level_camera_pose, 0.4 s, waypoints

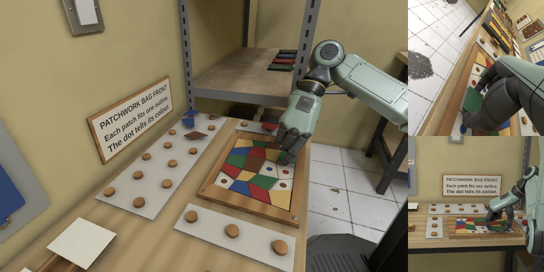R 219 365 482, -17 98 9, -51 -1 -86, 32, tips 20 21 149, 19 91 150, 8 54 76, -13 51 68. Base. Camera 384, -2 53 85, 100 4 0
R555591370483598509449499414032t500500500i500500500m500500500r500500500 B500500500

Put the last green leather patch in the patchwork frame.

R555592370483598509449499414035t500498500i500502500m500500501
